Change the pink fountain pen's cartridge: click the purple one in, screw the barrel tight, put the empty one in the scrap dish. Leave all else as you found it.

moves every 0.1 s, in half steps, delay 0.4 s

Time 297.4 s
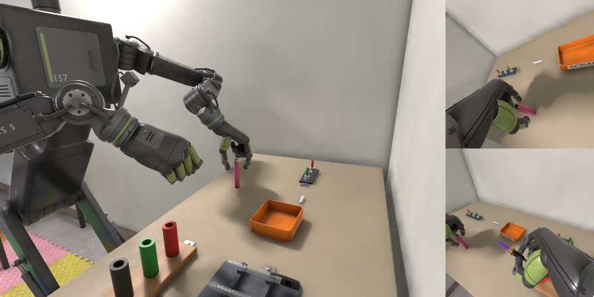C516 R478542367521583552593500464000t518535606i519555608m506545563r490543556l478542551e375525324 L507560425500600500400500495020t515478625i515428626m506457574r490460566l479461560e485504501

Lt500498499i500504499
Lt501487496i502514496m500500498r500500498l500500498
Lt500496499i500504499m500500499r499500500l499500500
Lt500490497i501509497m500500498r500500498l500500498
Lt501484495i502516494m500500497r500500497l500500497
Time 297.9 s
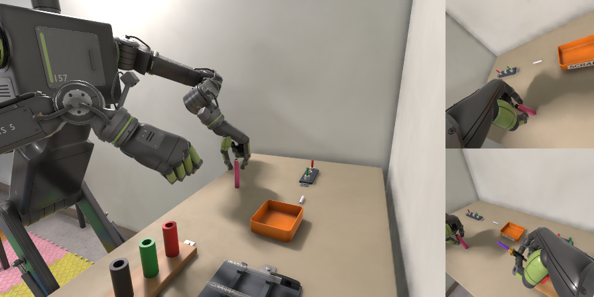C516 R478542367521583552593500464000t518535606i519555608m506545563r490543556l478542551e375525324 L507560425500600500400500495009t515471624i516436625m506456574r490460566l479461560e485504501

Li503515494
Lt502487496i502513495m500500497r500500497
Lt502490497i502510497m500500497r500500497l501499498
Lt501493498i501506498m500500497l501499498
Lt501496499i501504499m500500497r500499497l501499498
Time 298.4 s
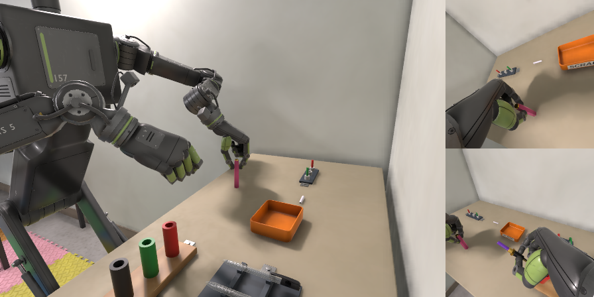C516 R478542367521583552593500464000t518535606i519555608m506545563r490543556l478542551e375525324 L507560425500600500400500495001t515466623i516442624m506456571r490460562l479461556e485504501

Lt500498500i500502500m500500497l500500498
Rt501509496i502489493 Lt500499500i499501500l500499499
Lt501500500i499500500m500499500r499499500
Lt501498499i500502499m500500502r500499502l500500502
Lt501490497i501509497
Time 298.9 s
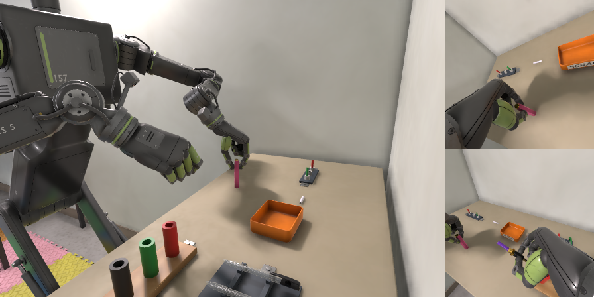C516 R478542367521583552593500464000t518535606i519555608m506545563r490543556l478542551e375525324 L507560425500600500400500495003t515466623i516441624m506456567r490460559l479460553e485504501

Lt501482494i503517493r500499500l500501501
Lt502479492i504521491m500500498r499499498l500500498
Lt502479492i504522491m500500497
Lr500499498
Lm500499498r500499498l500499498
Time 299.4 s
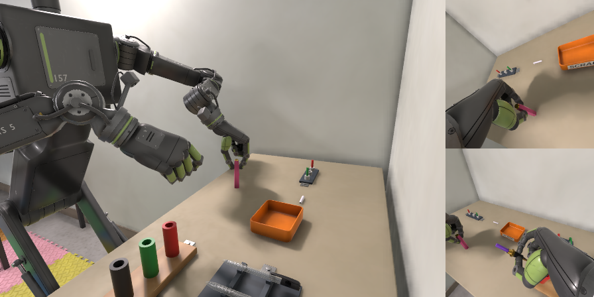C516 R478542367521583552593500464000t518534607i522554608m506545563r490543556l478542551e375525324 L507560425500600500400500495002t516466623i516442624m507456567r490459560l478459554e485504501

Lt503478491m500499498
hold
Rt502512494i499488491
Rt503516491i500485488
Ri501484488
Rt503517491
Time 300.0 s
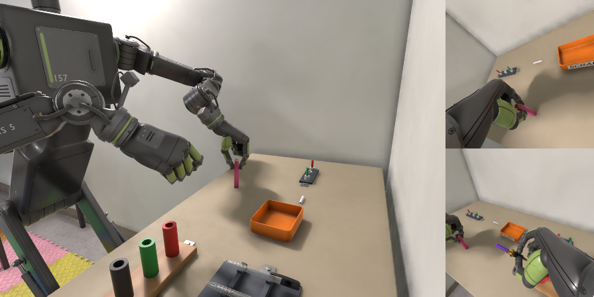C516 R478542367521583552593500464000t518534607i522554608m506545563r490543556l478542551e375525324 L507560425500600500400500495001t515465623i517443625m507455564r490457557l478459551e485504501

hold
hold
L500496500
L500488500
L498472500e508478500
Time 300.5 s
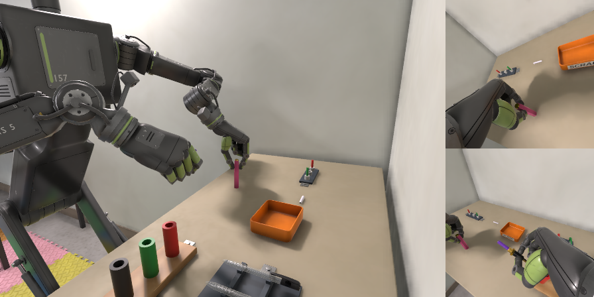C516 R478542367521583552593500464000t519535607i519554608m506545563r490543556l478542551e375525324 L507560425500600500400500495001t515465623i517442625m507455563r490457556l478458551e485504501

L498458500e510472500
L497446495495496503500e510472500
L494442489490490508500e508478500
L486444481479480515500t504479492i503521490e506484501
L480450474470472521500e505486497
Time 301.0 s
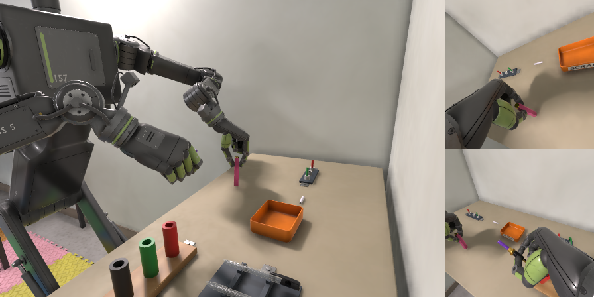C516 R478542367521583552593500464000t519535607i519554608m506545563r490543556l478542551e375524324 L507556425500600500400500495001t515465623i517442625m507455563r490457556l478458551e486501501

L477452468465468526500
L476452466465468528500
L474454467465468528500
L473454467465468530500
L473454469468468531500
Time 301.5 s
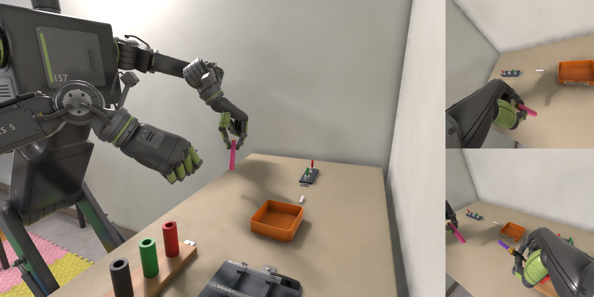C516 R478542367521583552593500464000t519535607i519554608m506545563r490543556l478542551e375525324 L504542421491598484402489483001t516465623i517443625m507455563r490457556l478458551e487498501

L475454469470468533500
L475456470471468535500
L473458471473470534500
L474466473476474530500
L478476474483480524500
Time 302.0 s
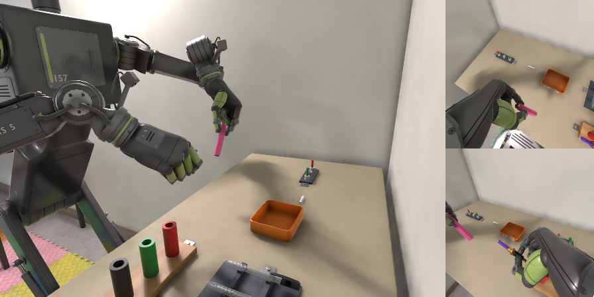C516 R478542367521583552593500464000t519535607i519554608m506545563r490543556l478542551e375525324 L497528410477583449418455464002t516465623i517443625m507455563r490457556l478458551e487499499

L482494473489488515500
L486510474495496507500
L490514482498500502500e503498485
Rt501517491 L494510489
L497506495
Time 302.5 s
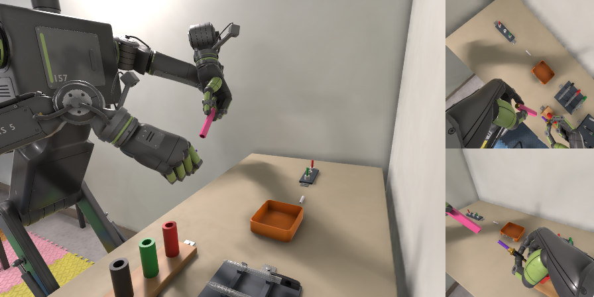C516 R478542367521583552593500464000t519535607i519554608m506545563r490543556l478542551e375525324 L490517401473560425446426460002t516465623i517443625m507455563r490457556l478458551e487503495

R498502500 Lt505478491
hold
hold
L500506500498502500500
L504512499495504503500
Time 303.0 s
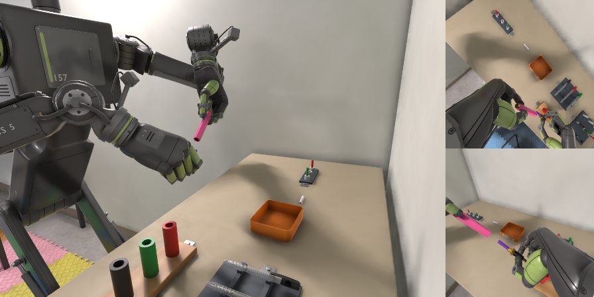C516 R478542367521583552593500464000t519535607i519554608m506545563r490543556l478542551e375524324 L489519397472559424448424461002t516465623i517443625m507455563r490457556l478458551e487504493

L507518496493506508500
L509522494492508510500
L509524492490510510500
L507524492491510508500
L505520495493508506500t502478491
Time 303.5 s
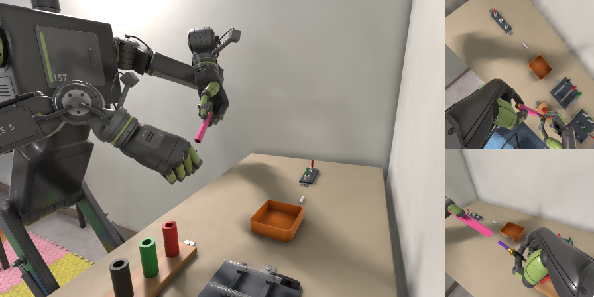C516 R478542367521583552593500464000t519535607i519554608m506545563r490543556l478542551e375524324 L489521396469556423449422464002t518465623i517443625m507455563r490457556l478458551e486505494

L503514497495506505500
L502508500497502503500
hold
L498502500
hold
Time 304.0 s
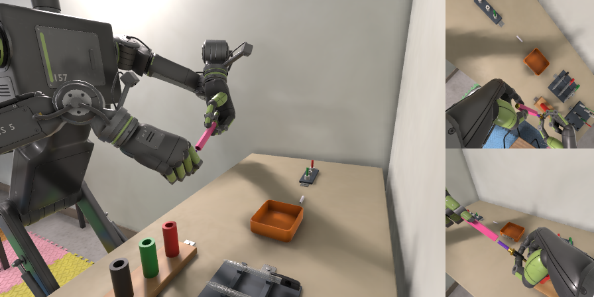C516 R478542367521583552593500464000t519535607i519554608m506545563r490543556l478542551e375524324 L491526394459548423453416473002t518465623i517443625m507455563r490457556l478458551e484509496

hold
hold
hold
Rt500516491i504483488 L496500501
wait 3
L498502498
L496504499498502502500
